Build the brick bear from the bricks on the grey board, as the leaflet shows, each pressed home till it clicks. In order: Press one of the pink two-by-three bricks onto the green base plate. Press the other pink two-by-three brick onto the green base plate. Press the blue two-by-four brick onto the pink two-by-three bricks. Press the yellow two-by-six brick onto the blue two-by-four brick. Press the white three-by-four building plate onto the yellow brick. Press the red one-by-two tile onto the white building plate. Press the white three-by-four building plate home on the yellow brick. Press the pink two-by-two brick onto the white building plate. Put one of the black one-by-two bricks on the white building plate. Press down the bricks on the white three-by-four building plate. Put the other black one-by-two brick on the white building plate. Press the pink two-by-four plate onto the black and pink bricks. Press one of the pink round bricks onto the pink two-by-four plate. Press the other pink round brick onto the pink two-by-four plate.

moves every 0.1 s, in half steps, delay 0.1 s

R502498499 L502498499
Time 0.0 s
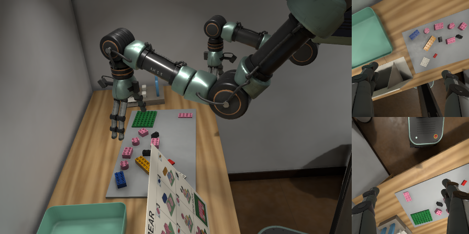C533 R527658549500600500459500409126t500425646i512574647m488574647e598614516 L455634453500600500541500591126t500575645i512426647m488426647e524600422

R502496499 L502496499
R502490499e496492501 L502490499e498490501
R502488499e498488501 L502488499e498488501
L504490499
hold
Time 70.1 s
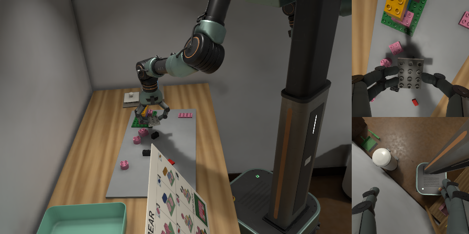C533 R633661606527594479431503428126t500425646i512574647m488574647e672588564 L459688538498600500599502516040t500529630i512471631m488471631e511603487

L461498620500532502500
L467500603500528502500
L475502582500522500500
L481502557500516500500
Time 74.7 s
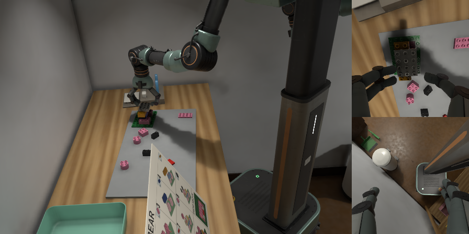C533 R633661606527594478431503428126t500425646i512574647m488574647e673588564 L452686559498600501593502464051t500534631i512466633m488466633e510611505

L542506383500598500500t500501501
L545510381500602498500
L545512379500604500500t500501501
L542514383500602500500
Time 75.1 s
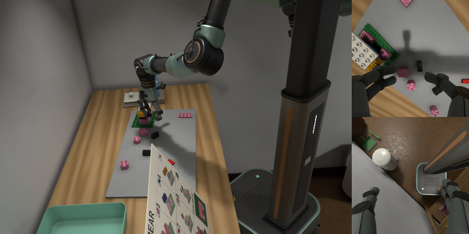C533 R633661606527594479431503428126t500425646i512574647m488574647e673588564 L462688534499600502546503411052t500535632i512466634m488466634e511598479

L542516383498602500500
L542518383498602500500
L542520385500600500500
L541522387500598500500
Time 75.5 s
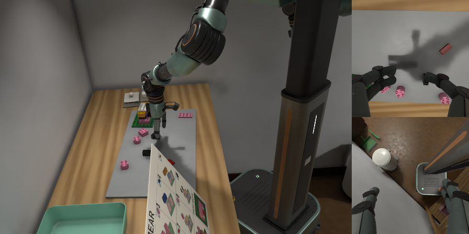C533 R633661606527594479431503428126t500425646i512574647m488574647e673588564 L471692510500600502474502403053t500536633i512466634m488466634e510580465

L538522398500588500500
L531520419498572500500
L520518447498548500500
L512516468500530500500
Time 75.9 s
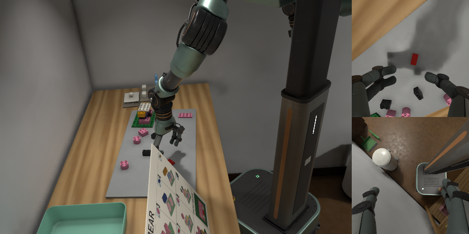C533 R634661606527594479431503428126t500425646i512574647m488574647e673588564 L477697492502600502429502429053t500536633i512466634m488466634e511574460

L505510487500514500500
hold
hold
L501498502
L501500502t500496497i500504497m500504497
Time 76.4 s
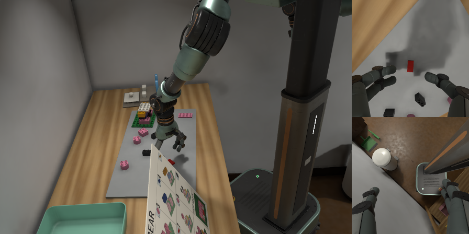C533 R633661606527594479431503428126t500425646i512574647m488574647e672588564 L478698490502600502425502434053t500536633i512466634m488466634e512575460

L500514500t500487497i500512497m500512497
L500528502
L501538502i500506499m500506499
L501538502t500494499i500505499m500506499
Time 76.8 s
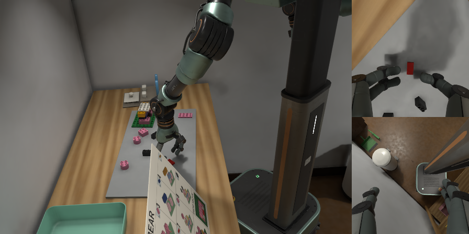C533 R633661606527594479431503428126t500425646i512574647m488574647e672588564 L478704490502600502425503434031t500524630i512476631m488476631e516582463

L501530502t500497499i500501499m500501499
L500520502t500493497i500505498m500505498
L500510500t500501500i500501500m500501500
Lt500498499i500505499m500505499
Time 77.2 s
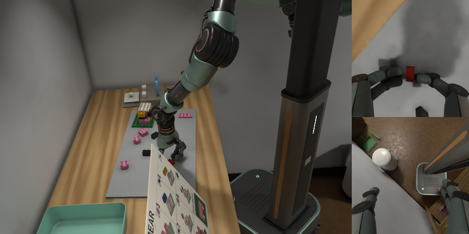C533 R633661606527594479431503428126t500425646i512574647m488574647e673588564 L478709490502600502425503434022t500519628i512480629m488480629e519587466

Lt500502501i500501501m500501501
Lt500497499i500503499m500503499
L501498502t500501501i500499501m500499501
hold
Lt500497501i500504501m500504501
Lt500496501
Lt500495500m500505500
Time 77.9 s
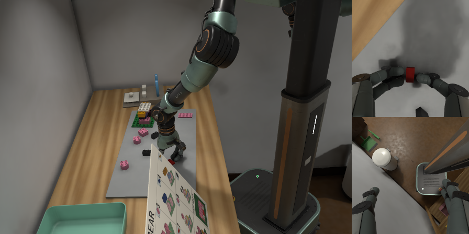C533 R633661606527594479431503428126t500425646i512574647m488574647e672588564 L478709490502600502425502434019t500518629i512483630m488483631e519587466

Lt500496500i500505500m500505500
Lt500497500i500505500m500505500
Lt500497500i500505500m500505500
Lt500500499i500501499m500501499
